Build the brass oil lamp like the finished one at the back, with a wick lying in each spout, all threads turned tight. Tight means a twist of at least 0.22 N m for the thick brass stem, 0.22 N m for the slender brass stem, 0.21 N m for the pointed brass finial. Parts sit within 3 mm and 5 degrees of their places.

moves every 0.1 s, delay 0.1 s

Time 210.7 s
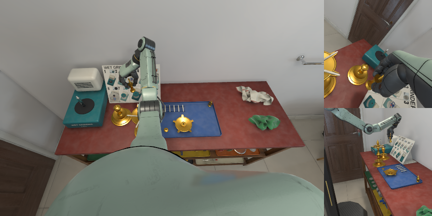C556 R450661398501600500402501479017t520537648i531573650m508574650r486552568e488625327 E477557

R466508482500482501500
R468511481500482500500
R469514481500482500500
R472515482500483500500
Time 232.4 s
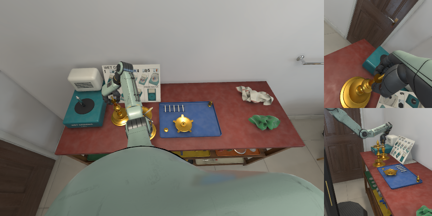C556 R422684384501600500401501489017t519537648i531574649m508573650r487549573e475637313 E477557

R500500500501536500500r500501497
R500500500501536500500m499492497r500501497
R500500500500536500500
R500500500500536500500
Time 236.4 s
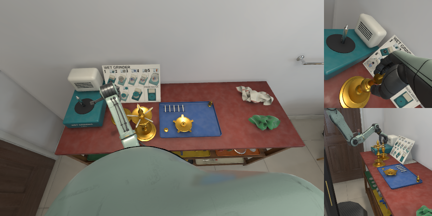C556 R423684384501600500450500587032t519530649i531581650m508582650r487548579e476655286 E477557

R500500501499466501500
R500500500499465501500
R500500500499465501500
R500500500499466500500
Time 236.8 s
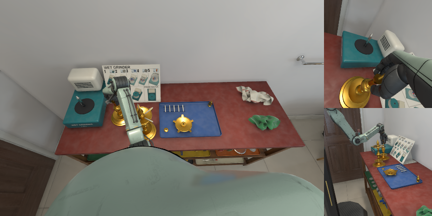C556 R423684384500600500417500555032t519530649i531581650m508582650r487548579e478652292 E477557

R500499500499466500500
R500499500499465501500
R500500500499465501500
R500500501499466500500
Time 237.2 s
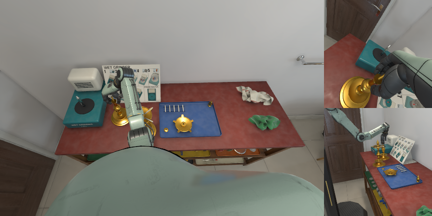C556 R423684384500600500400500505032t519530649i531581650m508582650r487549579e477645305 E477557

R500500501500466500500
R499499500500467500500
R499499499499470500500
R500499499499480500500
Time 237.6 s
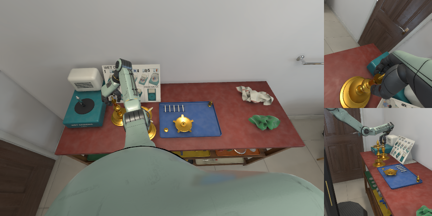C556 R422684384500600500410500456032t519530649i531581650m508582650r487549579e473631318 E477557

R501499500500492500500
hold
hold
hold
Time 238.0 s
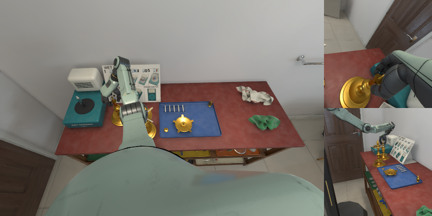C556 R422684384500600500417500445032t519530649i531581650m508582650r487549579e471624323 E477557

hold
Rt500502500i500496500m500498500
Rt500505500i500494500m500495500
Ri500494500
Rt500504500i500494499m500495500
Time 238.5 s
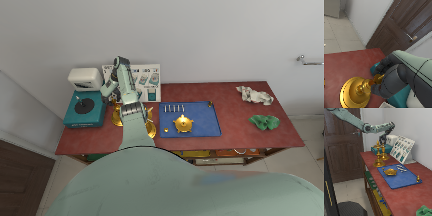C556 R422684384500600500417500445025t519533649i531577650m508579650r487549579e471625323 E477557

Rt500504500i500494500m500495500
Rt500504500i500494500m500495500
Rt500501500i499499500m500499500
Rt500507498i499497498m500498498r500500498
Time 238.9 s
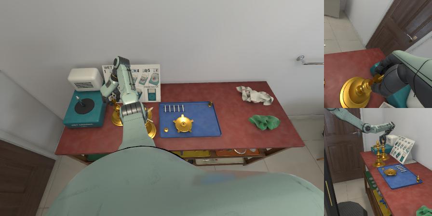C556 R422684384500600500417500445019t520535649i531573651m508575650r487549579e471625323 E477557

Rt501513496i498495497m499495497r500500496
Rt501515495i499493497m499493497
R500500500500504500500t502514496i499492498m499492498r500500496
R499499500500515500500r500500497
R499499500500525500500r500500497
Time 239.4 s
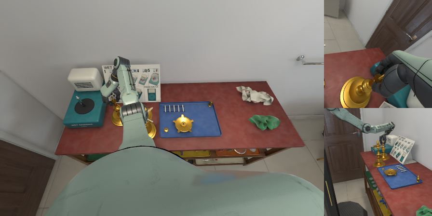C556 R423684384500600500415500447017t519538648i531573650m508575649r487549575e471626323 E477557

R500500500500532500500r500501497
R500500500501535500500
R500500500501536500500t501514496i498492497r500501497
R499500500500536500500
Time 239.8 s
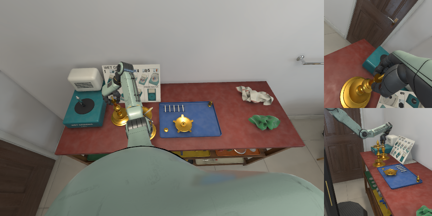C556 R423684384500600500400500497016t520538648i531573650m508574650r487550571e477643307 E477557

R499500500500536500500m500494497r500501497
R500500500500536500500
R499500500501536500500
R499500500501536500500r500501499
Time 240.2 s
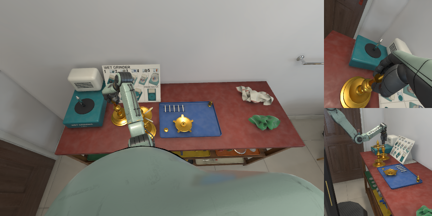C556 R422684384500600499410500544016t520538648i531573650m508574650r487550568e478650297 E477557

R500499500500535500500
R500500501500534500500
R499500501500534500500
R499499501501534499500
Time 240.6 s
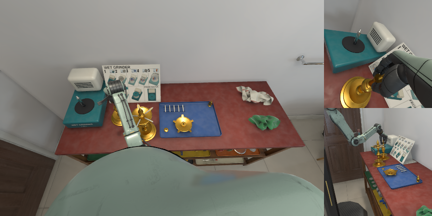C556 R422684384500600499446500584016t519537648i531572650m508574649r487551568e477655287 E477557

R500499501500534499500
R500499501500535500500
R500499501500535499500
R500499501500535499500
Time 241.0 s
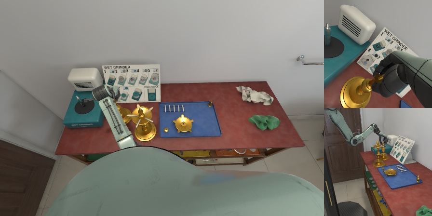C556 R422684384499600500496500600016t519537648i531572650m508574649r487551568e471655284 E477557

R500500501500536499500
R500499501500536499500
R500499501499536499500
R500499501499537500500
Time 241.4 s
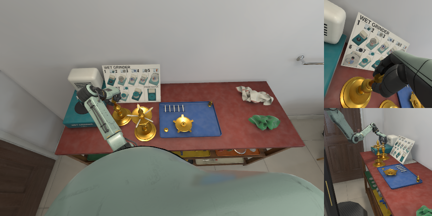C556 R422685384499600501554500584016t519537648i531572650m508574649r487551568e459648291 E477557

R501499501499537499500
R501499501499536499500
R501499500499528499500
R501499500499513499500
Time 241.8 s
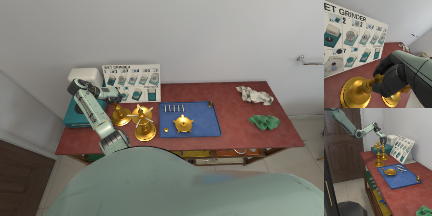C556 R422685384500600501590500544016t518537648i531572649m508574649r487551568e450636301 E477557

R501499500499503500500
hold
R501499500
R501499500499499500500t502507498i499497499m500497499
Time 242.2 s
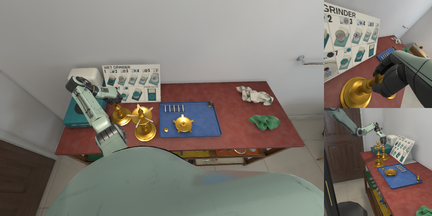C556 R422685384500600501592500538016t518537648i531572649m508574649r487551568e449636301 E477557

R501499500499498500500t499500500i500500501m500499500
R501499500499494500500t500499500i500501500m500501500
R501499500499489500500
R500500499499482500500t500500499i500501499m500501499
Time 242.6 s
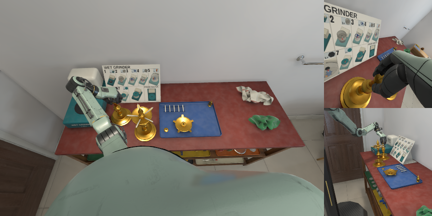C556 R422684384500600501591500542019t517535648i531573650m508575650r487551568e450637300 E477557

R500500499499473500500i500502500m500502500
R501500499500467500500t500496500i500505500m500505500r500500501
R501501499500465500500t501495500i500507500m500505500r500498505
R501501499500465500500t502495501r500499506
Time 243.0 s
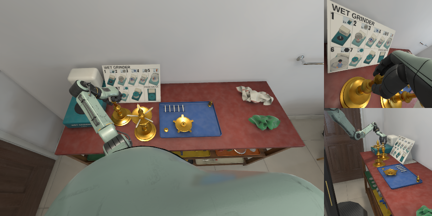C556 R422684384500600500568500573023t518534648i531575650m508577650r487551568e457645293 E477557

R500501500500466500500t502499500r500499506
R500501500500466501500r500499507
R501501499500466501500t500502500m501500500
R501500499500465501500r500499504
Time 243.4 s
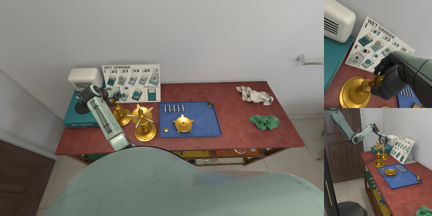C556 R422684384500600500522500598031t519530648i531581650m508581649r487550575e467653286 E477557

R500500500500465501500
R500501500500466501500r500500501
R500502500499466501500
R500501500499466501500
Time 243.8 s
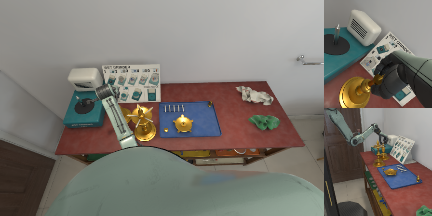C556 R422684384501600500463500593030t519531648i531581650m509581649r487549579e475655286 E477557

R500500500500465501500
R500500500499465500500
R500500500499466500500
R500500500499466501500
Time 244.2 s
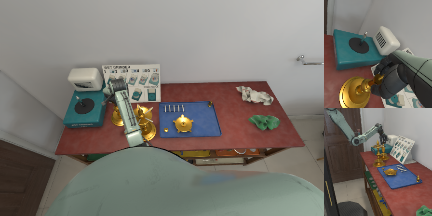C556 R422684384501600501425500566030t519531648i531581650m509581649r487549579e477653291 E477557

R501501500499465501500
R501500500498465500500
R500500500498465500500
R500499500499466500500
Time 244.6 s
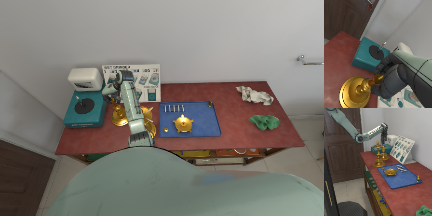C556 R422685384500600501402500519030t519531648i531581650m509581649r487549579e478646303 E477557

R500499500499466500500
R500499500499467500500
R500499500500469500500
R500499500500474500500
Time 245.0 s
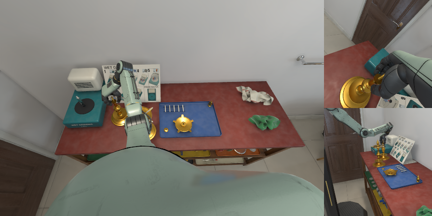C556 R422685384500600500406500467030t519531648i531581650m509581649r487549579e474633317 E477557

R500499500499485500500
hold
hold
hold
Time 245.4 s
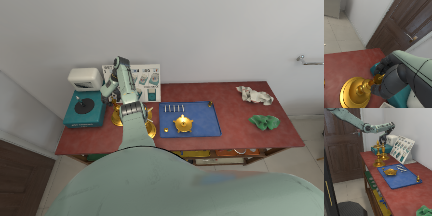C556 R422684384500600499417500445030t519531648i531581650m509581649r487549579e471624324 E477557

hold
Ri500501500
Rt500503500i500498500m500497500
Rt500504500i500496500m500496500
Rt500504500m500496500
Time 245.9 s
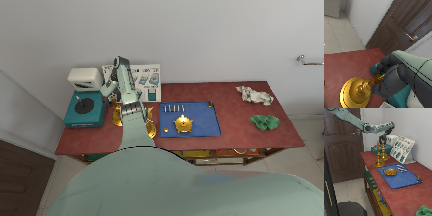C556 R422684384500600499417500445028t519533648i531580650m509579649r487549579e471624323 E477557

Rt500504500i500496500m500496500
Rt500503500i500496500m500496500
Rt500499500m500496500
Ri500496500m500501500
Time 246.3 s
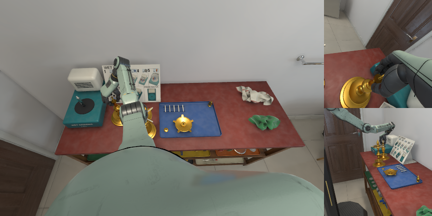C556 R422684384500600499417500445020t520536649i531575650m509575650r487549579e471624324 E477557

Rt500501500i500501500m499500500
Rt500507499i499498500m499497499r500500499
Rt501512497i499496498m499494498r500500496
Rt501509498i499497499m500496499
Rt501509498i499496499m500495499r500500496
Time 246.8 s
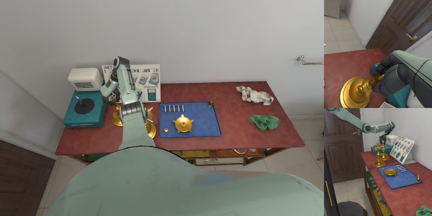C556 R422684384500600499417500445018t519537648i531574649m508575650r487549576e471624323 E477557

R500500500501508500500t501509498m500495498r500500497
R500500500501520500500i500495499m500494498r500500497
R500500500500529500500t501511497r500501497
R500500500500533500500t501513496i499494498m500493497r500501497
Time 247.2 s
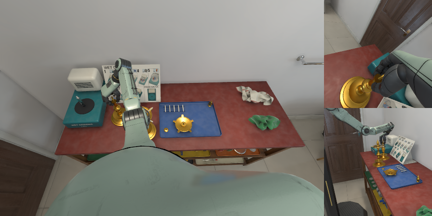C556 R422684384500600500407500463017t520537648i531574650m508574650r487549573e473630319 E477557

R500501500500535500500t501514496i499494498r500501497
R500501500500536500500r500501497
R500500500501536500500i499493498r500501497
R499500500501536500500
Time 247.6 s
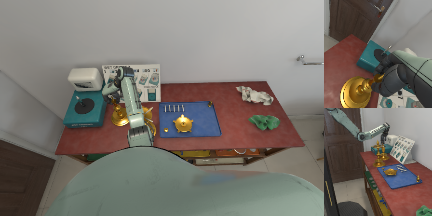C556 R422685384500600499401500516017t520538648i531574650m508574650r487550569e477644306 E477557

R500500500500536500500
R500500500500536500500
R499500500500535500500
R499500500501535500500
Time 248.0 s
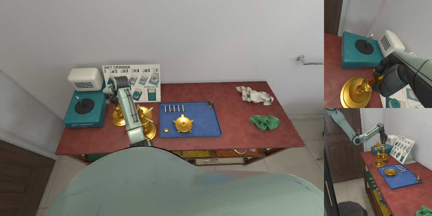C556 R423685384500600499425500566017t520538648i531573650m508574650r487551568e478652293 E477557

R500500501501535500500
R500500501500534499500
R500500501500534499500
R500500501500534500500
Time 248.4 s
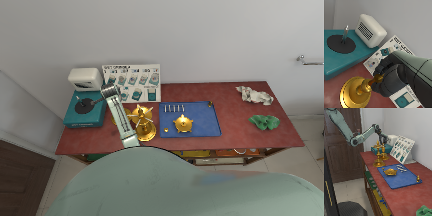C556 R422685384500600500468500595017t520538648i531573650m508574650r487551568e475655285 E477557

R500500501500535500500
R500500501500535499500
R500500501500536499500
R500500501499536499500
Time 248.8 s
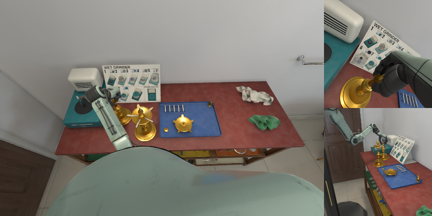C556 R422685384499600500521500598017t519537648i531573650m508574649r487551568e469654285 E477557

R501500501499536499500
R501500501499536500500
R500500501499537500500
R500500501499537499500
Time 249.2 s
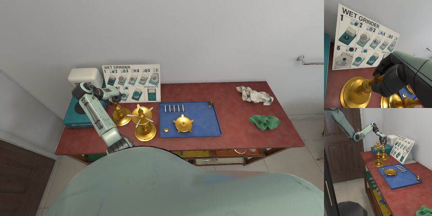C556 R422685384499600501569500572017t519537648i531572649m508574649r487551568e459647292 E477557

R501500501499534499500
R501500500499522499500
hold
R501499500499501500500t503515496i499495498r500501500
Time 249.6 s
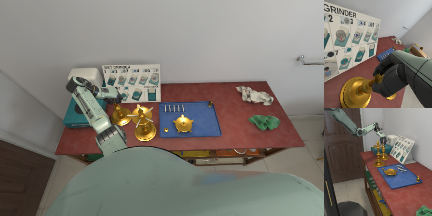C556 R422685384500600501592499538017t518537648i531572649m508574649r487551568e450636301 E477557

hold
Rt503512497i499496499m499494498
R501500500499499500500t501505499i500498500m500498499
R501500500499497500500t499500500i500500501m500501500r500499500
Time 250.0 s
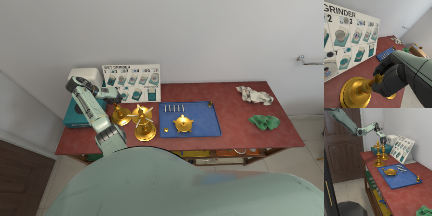C556 R422685384500600501592499539017t519537648i531573649m508574650r487552568e450636301 E477557

R501500500499492500500t500499500i500501500
R501500500499486500500m500501500
R501500500499478500500t500500499i500501500m500501500
R501500499500470500500t499498500i500503500m500503500
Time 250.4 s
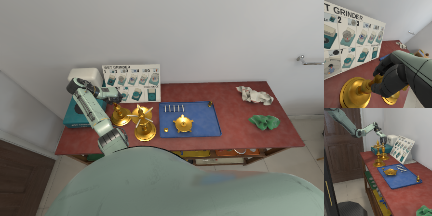C556 R422685384500600500585500553021t519534649i531574650m508575650r487551568e451639299 E477557

R501499499500466500500t499494500i500507500m500507500r500499503
R501499499500465500500t500493500i500508500m500507500r500499506
R501500499501465500500i500507500r500499506
R500500499501466500500t501499500r500499507
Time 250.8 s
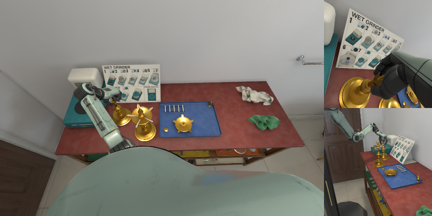C556 R422684384501600501548499588034t519528649i531581650m508582650r487550572e460648290 E477557

R500500500500466500500m500501500r500499506
R500500500500465501500r500499505
R501500500500465501500
R501499500500466501500
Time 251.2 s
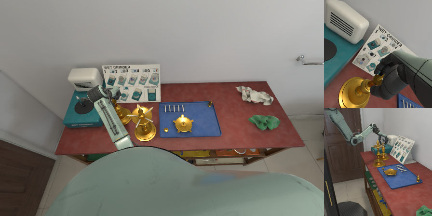C556 R422684384501600501496499600036t519528649i531583650m508583650r487548579e470654284 E477557

R500500500500466501500
R500499500500465501500
R500499500500465501500
R501499500500466501500
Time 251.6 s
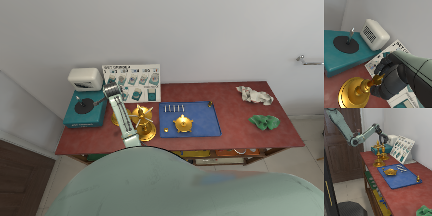C556 R422683384500600502446498584036t519529649i531583650m508583650r487548579e476655285 E477557

R501500500499466501500
R500500500499465501500
R500499501499465501500
R500499501499465501500
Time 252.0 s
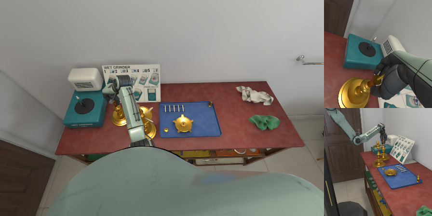C556 R422683384498600502411497545036t519529649i531583650m508583650r487548579e479652294 E477557

R500499500499466501500
R501498500499466501500
R500498500499465501500
R500498500499466500500
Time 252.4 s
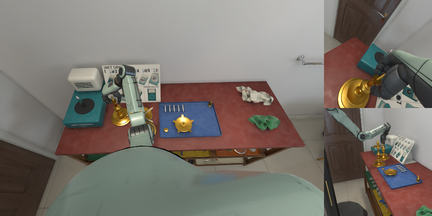C556 R422683384496600501400497494036t519529649i531583650m508583650r487548579e478643307 E477557

R500499501499469500500
R500499501499472500500
R500498500499478500500
R500498499500488500500
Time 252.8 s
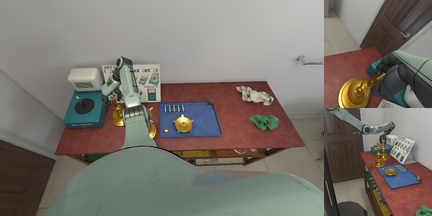C556 R423682384496600498414496450036t519529649i531583650m508583650r487548579e473628321 E477557

hold
hold
hold
hold
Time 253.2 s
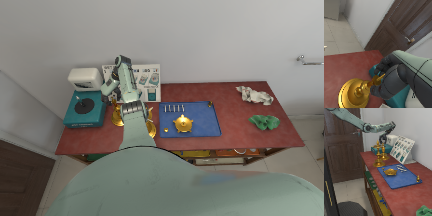C556 R423682384497600498417496444036t519529649i531583650m508583650r487548579e472624324 E477557

Rt500501500i500499500m500499500
Rt500505500i500496500m500496500
R500500500i500495500m500495500
Rt500505500i500495500m500495500
Rt500504500i500495500m500495500
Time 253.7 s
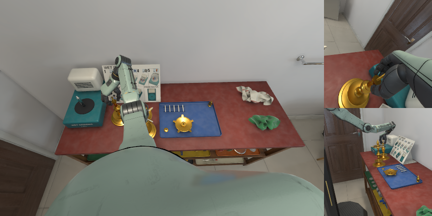C556 R423682384497600498417496445029t519532649i531580650m508580650r487548579e472624324 E477557

Rt500501500i500495500m500500499
Rt501507498i499497499m500497498
Rt501517495i498493498m500492497r500500497
R500500500500501500500t502522494i498491497m499490497r500500496
R500500500500509500500t501517495i499492497m499492497
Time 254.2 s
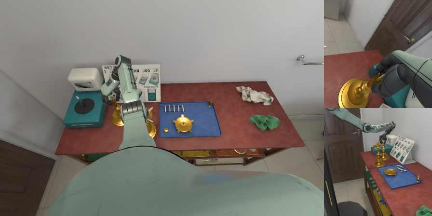C556 R423682384497600498417496445023t520535648i531577650m508578649r487548578e472624324 E477557

R500500500500519500500t501518495i499491497m500491497r500500497
R500500500500525500500t502520494i499489497m500490497r500500497
R500500500500529500500t503522493i498488497m500489496r500500497
R500500500500532501500t503525492m499488496r500501497
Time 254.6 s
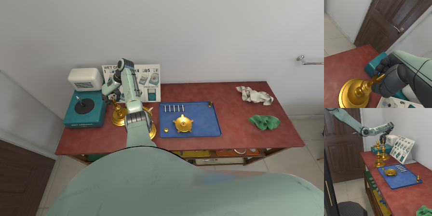C556 R423682384497600499403496478022t519536648i531577650m508577649r487548573e476636314 E477557

R500501500500534501500i498488496m499488495r500501497
R500501500500536500500r500501497
R499501500501537500500i498487496r500501497
R499501500501537500500
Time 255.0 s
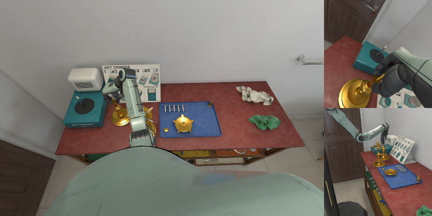C556 R423682384496600500403496525022t519536648i531577650m507577649r487550570e479646303 E477557

R499501500500537500500
R499501500500536500500m500489496r500502499
R499501501500535500500
R499501501500534499500
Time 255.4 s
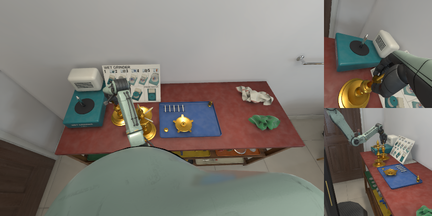C556 R422682384497600503437496577022t519535648i531576650m508576649r487552568e478655287 E477557

R499501501500533499500
R499502501501534500500
R499502501501534500500
R499502501500534499500
